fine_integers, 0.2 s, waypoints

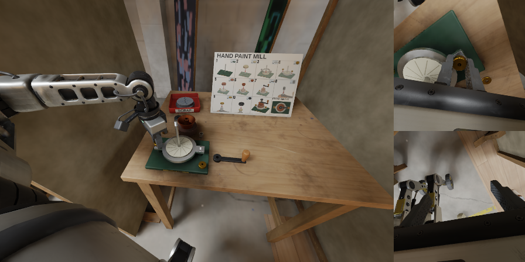R 269 -380 155, 0 0 -100, 0 -100 0, 110. L 349 300 65, 0 0 -100, 44 90 0, 23. Base. Head 25 42. Camera 116 35 413, 67 31 -67, 42 -91 0
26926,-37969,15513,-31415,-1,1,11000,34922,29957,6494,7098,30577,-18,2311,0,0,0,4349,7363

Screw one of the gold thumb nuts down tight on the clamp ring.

26932,-37973,15517,-31416,-1,0,11000,34929,29984,6503,7098,30577,-18,3511,-3,-1,-2,4339,7359
